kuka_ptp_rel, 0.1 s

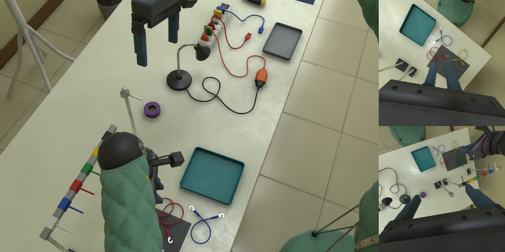R joints 129 37 -105 90 -46 87 -116, 762 -112 485, -7 31 -95, 23 93 28, 110. L joints 126 38 -118 106 -51 82 -107, 691 128 272, -23 -9 -97, -29 96 -2, 22. Torso joints 563. Camera 527 398 1079, 16 -49 -86, -95 -31 0

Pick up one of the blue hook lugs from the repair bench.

R: PTP_REL {A1 -0.20, A2 0.41, A3 0.15, A4 0.58, A5 0.59, A6 -0.99, A7 0.96}
L: PTP_REL {A1 -0.69, A2 0.01, A3 -0.46, A4 2.09, A5 -0.10, A6 -2.01, A7 2.33}
SET_torso({t1 1.6})
